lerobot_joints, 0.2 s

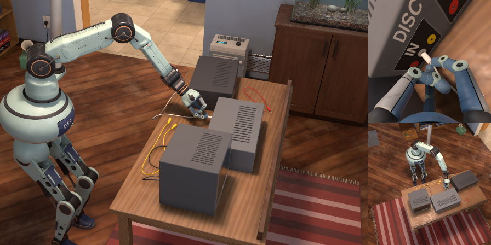R joints -30 57 84 -113 35 -53, 659 261 49, 78 -11 -61, -62 -13 -77, 15, tips 0 27 100, 9 6 143, -8 5 143. Torso joints 276. Base. Camera 1052 -1515 1307, -22 78 -58, 95 30 3
{"j1.pos": -29.9, "j2.pos": 56.8, "j3.pos": 84.3, "j4.pos": -112.7, "j5.pos": 34.7, "j6.pos": -53.4, "grip.pos": 11, "thumb_x.pos": 0.0, "thumb_y.pos": 27.3, "thumb_z.pos": 100.4, "index_x.pos": 9.0, "index_y.pos": 5.8, "index_z.pos": 143.3, "middle_x.pos": -7.5, "middle_y.pos": 5.2, "middle_z.pos": 142.9, "t1.pos": 276.3, "forward.pos": 0.0, "left.pos": 0.0, "turn_left.pos": 0.0}

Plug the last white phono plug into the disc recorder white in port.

{"j1.pos": -29.6, "j2.pos": 57.1, "j3.pos": 83.4, "j4.pos": -112.5, "j5.pos": 34.5, "j6.pos": -54.0, "grip.pos": 0, "thumb_x.pos": 0.0, "thumb_y.pos": 27.3, "thumb_z.pos": 99.3, "index_x.pos": 0.4, "index_y.pos": 3.2, "index_z.pos": 138.6, "middle_x.pos": 0.2, "middle_y.pos": 1.5, "middle_z.pos": 138.9, "t1.pos": 276.4, "forward.pos": 0.2, "left.pos": 0.1, "turn_left.pos": 0.0}
